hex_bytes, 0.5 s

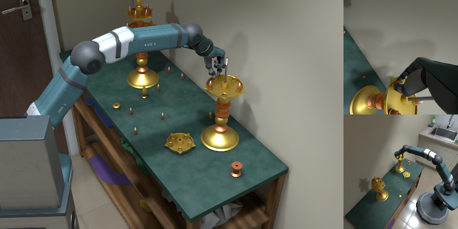R 164 975 1379, 12 98 -13, 74 0 67, 0, tips 15 37 124, 16 59 125, 7 45 63. Base. Camera 1253, 0 65 76, 100 0 0

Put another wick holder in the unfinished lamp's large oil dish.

7CE67580F81680982FFFF800800800800800800800800800800800800
